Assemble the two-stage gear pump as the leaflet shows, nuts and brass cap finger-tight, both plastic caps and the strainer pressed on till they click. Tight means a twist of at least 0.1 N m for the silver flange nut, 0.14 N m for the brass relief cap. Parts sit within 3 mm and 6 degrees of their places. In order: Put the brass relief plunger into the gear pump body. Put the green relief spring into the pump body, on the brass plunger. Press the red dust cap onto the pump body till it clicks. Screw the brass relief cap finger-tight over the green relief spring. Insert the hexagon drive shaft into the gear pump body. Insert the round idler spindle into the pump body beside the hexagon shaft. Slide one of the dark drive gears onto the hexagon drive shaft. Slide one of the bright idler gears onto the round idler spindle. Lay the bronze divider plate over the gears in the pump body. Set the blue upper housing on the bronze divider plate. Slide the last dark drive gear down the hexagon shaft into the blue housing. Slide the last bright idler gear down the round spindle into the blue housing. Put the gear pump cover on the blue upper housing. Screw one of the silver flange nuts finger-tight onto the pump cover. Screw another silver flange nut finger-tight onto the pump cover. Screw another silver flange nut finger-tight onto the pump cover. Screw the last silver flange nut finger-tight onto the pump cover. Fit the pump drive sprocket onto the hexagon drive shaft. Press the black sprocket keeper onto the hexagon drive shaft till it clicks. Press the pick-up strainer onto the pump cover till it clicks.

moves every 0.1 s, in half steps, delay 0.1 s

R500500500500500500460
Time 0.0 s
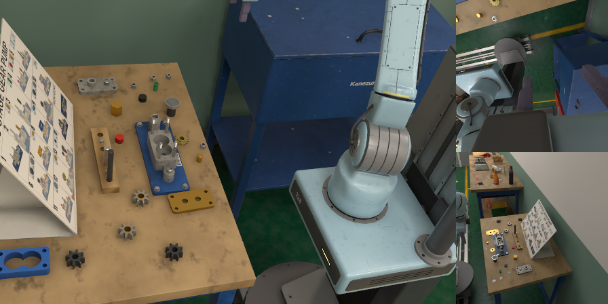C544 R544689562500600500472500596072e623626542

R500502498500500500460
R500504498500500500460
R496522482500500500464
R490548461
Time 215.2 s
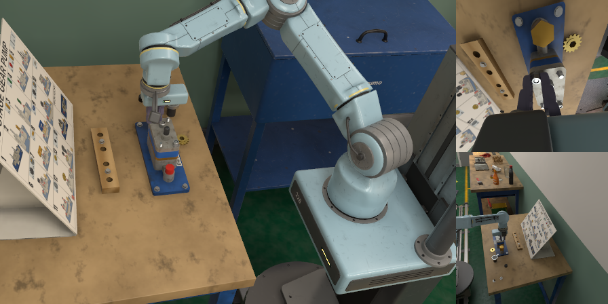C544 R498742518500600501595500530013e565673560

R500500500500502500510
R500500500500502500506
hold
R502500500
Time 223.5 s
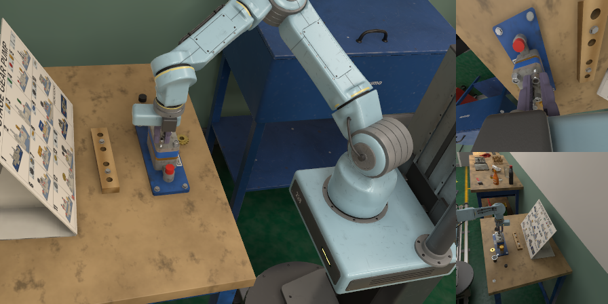C544 R507739499500600501401500485012e563667554

R500512500
R500508500
hold
hold
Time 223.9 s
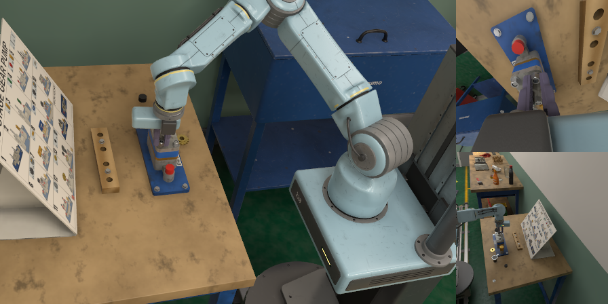C544 R507741499500600501401500485012e562668554

R500502498500530500500e498510504
R500502496500564500500
R498502496500586500500
R498502496500594500500
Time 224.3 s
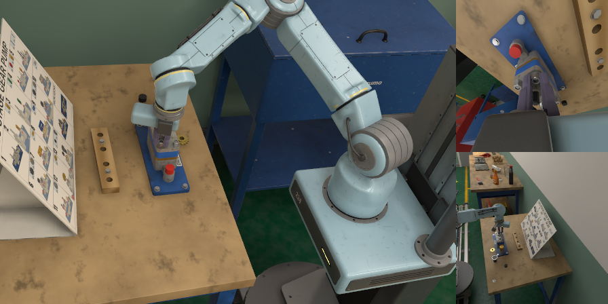C544 R507741498500600501401500516012e562669554

R496502496500596500500e494506497
R496502496500598500500
R496502496500600500500
R494502497500602500500e494510499
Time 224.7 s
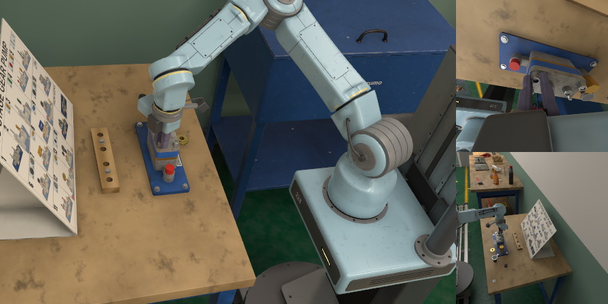C544 R506741497501600501437500578012e561670554

R494502497500602500500
R494502499500600500500
R494502499500598500500e496508502
R494502501500600500500
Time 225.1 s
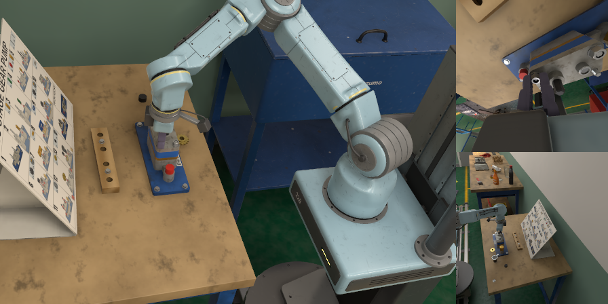C544 R505741497501600500507499600012e560671554

R496502502500602498500
R496502504500602498500e497512506
R496502504500602500500
R498502504500596500500
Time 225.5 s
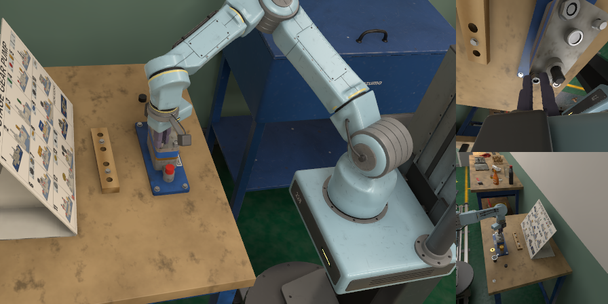C544 R504741497501600500574499567012e560673554

R498502504500582500500
R498502504500560500500
R500502502500538500510
R500502500500518500504
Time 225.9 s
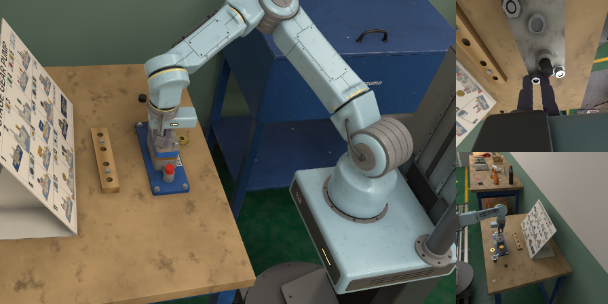C544 R504741498501600500598499520012e560674555

R500498500e500508504
R498488500e502500502
R496480500500496500500
R496484498500476500500
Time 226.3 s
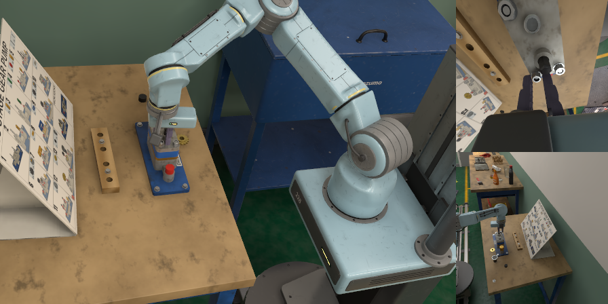C544 R503740498501600500599499515016e560674555

R498494496500452500500
R501500494500426500503
R503500492500408500500
R505500494500398500500e498500498
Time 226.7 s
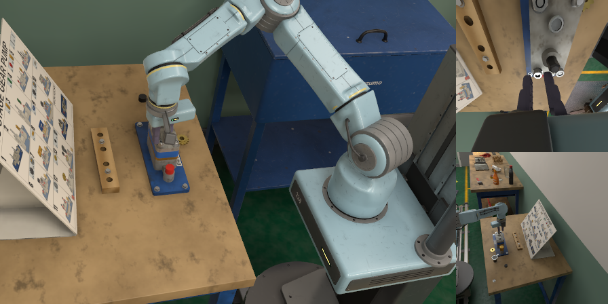C544 R503738497501600500584499555019e560672554

R507500495500396500500
R508502497500398500500
R508500497500398500500
R508500499500398500500
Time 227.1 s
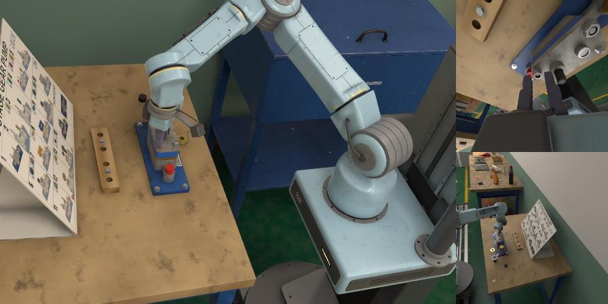C544 R505738496501600500522499598019e560671553

R508500501500398500500e504496502
R508500503500398500500e504500504
R508500505500398500500e506498505
R506498505500400500500e508494503
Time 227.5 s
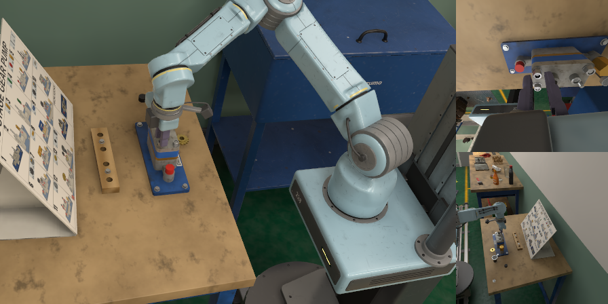C544 R506738496501600501448500586019e561670553

R505498507500400500500
R505500507500400500500
R503500508500402500500
R501500508500414500500e505500507
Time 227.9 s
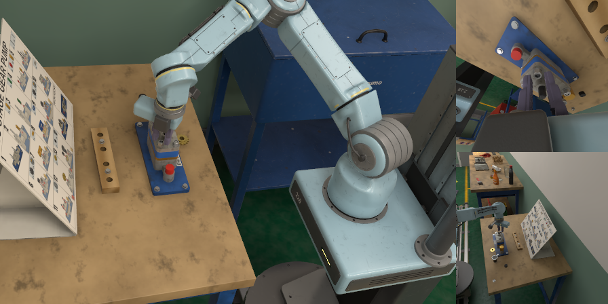C544 R508738498501600502404500527019e562668554

R499500506500436500500
R498506502500458500500
R496516500
R496520500498496500481
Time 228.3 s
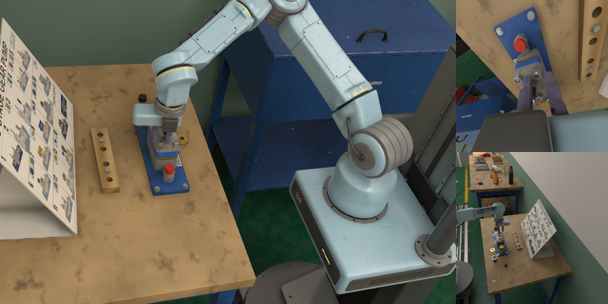C544 R507739499500600502401501485019e563668554

hold
R498502500
hold
hold
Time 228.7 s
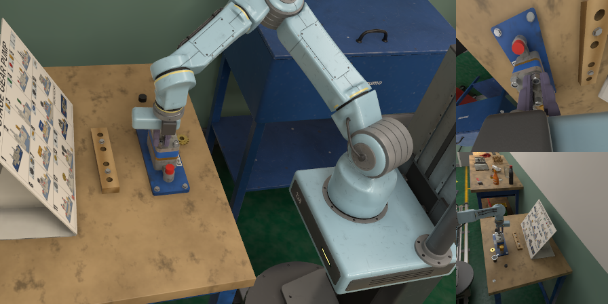C544 R507741499500600501401501485012e562670555

hold
R500500500500514502500
R500500498502544502500
R498500496502572500500
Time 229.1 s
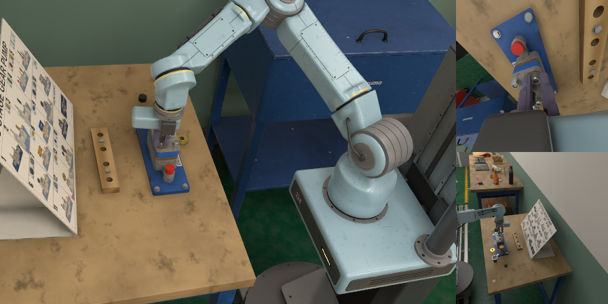C544 R507741499500600501400500493012e562670555

R498500496500588500500e494508499
R498500496500594500500
R496500496500598500500
R496500496500598500500e494508499
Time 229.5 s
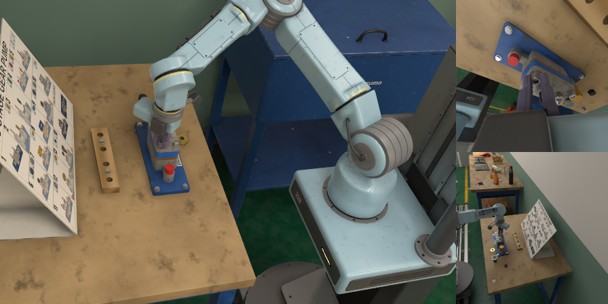C544 R507741498501600501417500556012e561671554

R496500498500600500500
R494500497500602500500
R494500499500602500500
R494500499500602500500e496510502
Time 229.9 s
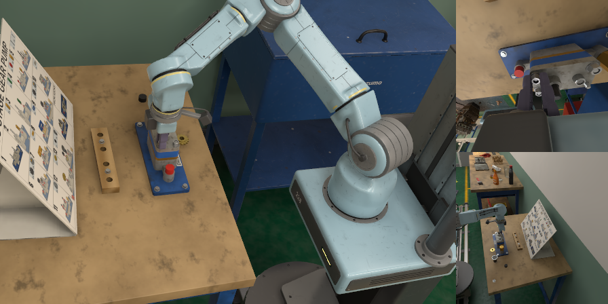C544 R506741497501600501469499595012e560672554

R494500501500602500500
R496500502500602500500
R496500502500602500500e498510504
R496500504500602500500
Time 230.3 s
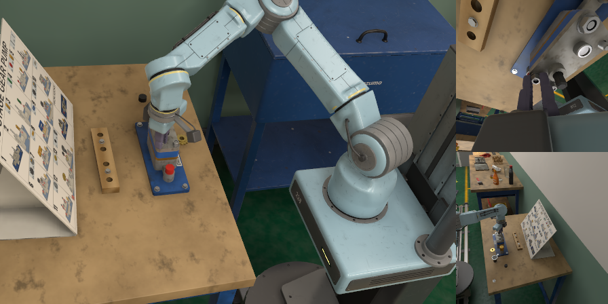C544 R504741497501600500552499586012e560673554

R496500504500598500500
R498500504500592500500e499510506
R498500504500572500500
R500500502500550500500
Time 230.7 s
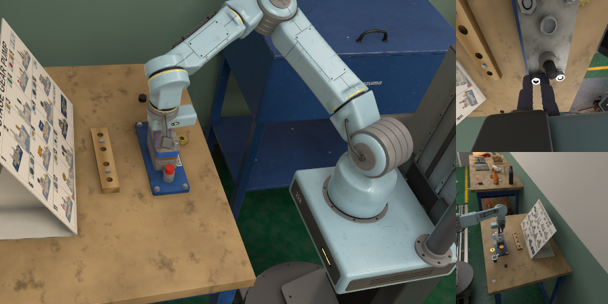C544 R504741498501600500595499532012e559675556

R500500502500526500500
R500500500500510500500
hold
hold
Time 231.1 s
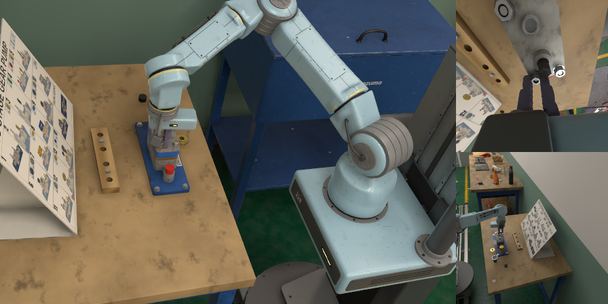C544 R504741498501600500599499515012e560676556

R500500500500500500510
R500500500500500500504
R500496500
R498486500
R496480500500494500500
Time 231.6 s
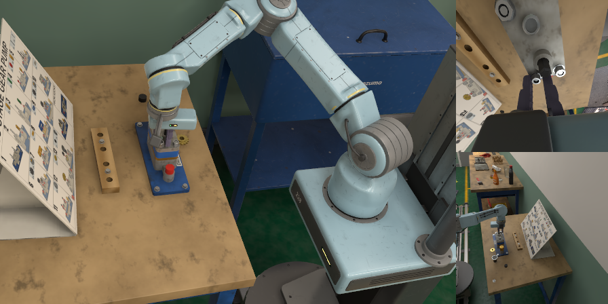C544 R504741498501600500599499515016e560676556

R496486498500476500500
R498496496500454500500
R501500494500426500503e501478486
R503500492500406500500
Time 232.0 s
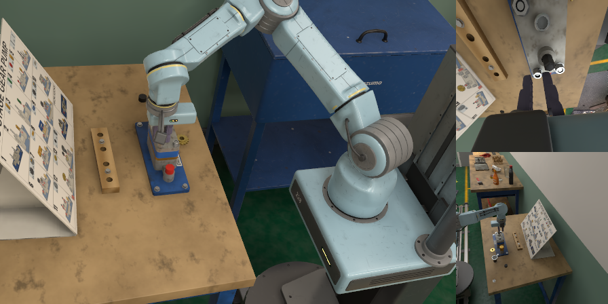C544 R503738498501600500595499532016e560673555

R505500492500400500500
R507500495500398500500
R508500497500398500500
R508500497500398500500
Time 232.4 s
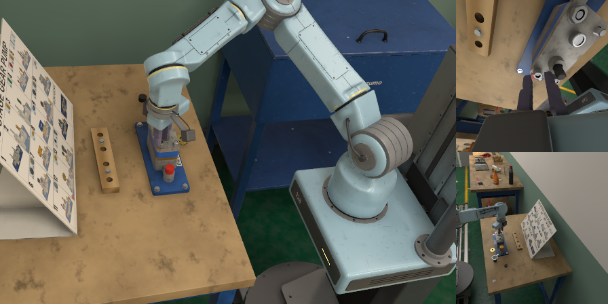C544 R504738496501600500549500587019e560670553

R508500499500398500500e502498500
R508500501500398500500e504500502
R508500503500398500500e506498505
R508500505500398500500e506494503
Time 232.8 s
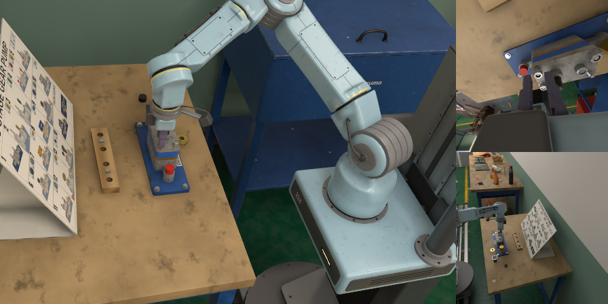C544 R506738496501600501475500597019e561669552

R506500505500400500500e506494503
R505500507500400500500
R503500506500400502500
R503498508500402502500e507500507
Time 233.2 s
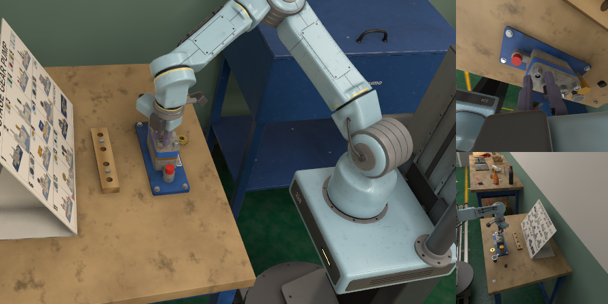C544 R507738497501600501415500553019e562668553

R501500508500414500500e505502507
R501500506500436500500e504500504
R500504502500458500500
R496516502
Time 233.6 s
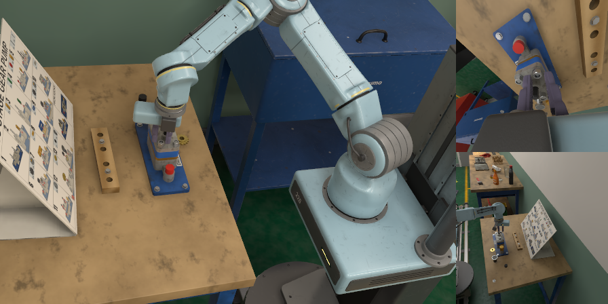C544 R508738499500600501400500493019e563667554

R494522499500496500481
hold
hold
hold
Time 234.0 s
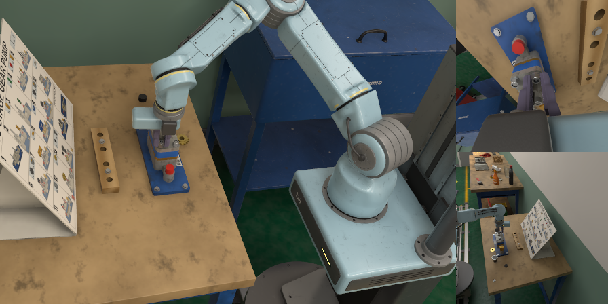C544 R507741499500600502401500485013e562669554

hold
hold
R500500498500514500500
R500502498500544500500
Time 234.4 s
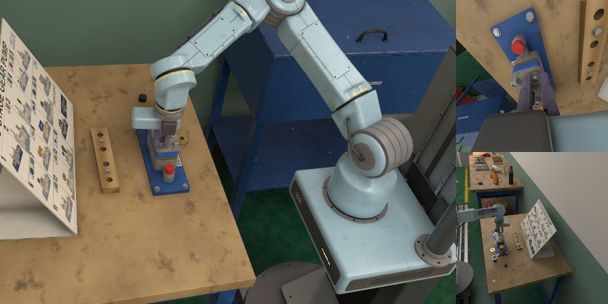C544 R507741499500600501401500485012e562669554

R498502496500572500500
R498502496500588500500e494508499
R498502496500596500500
R496502496500598500500
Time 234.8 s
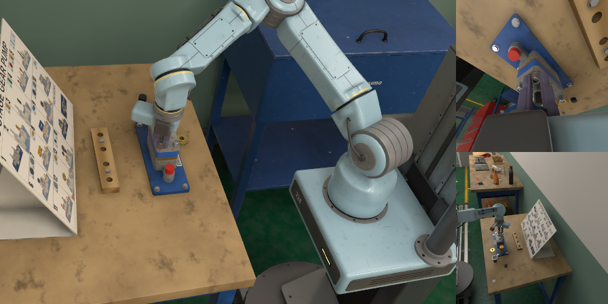C544 R507741498500600502403500523012e562669554

R496502496500598500500
R496502496500600500500e494510501
R494502497500602500500
R494502497500604500500
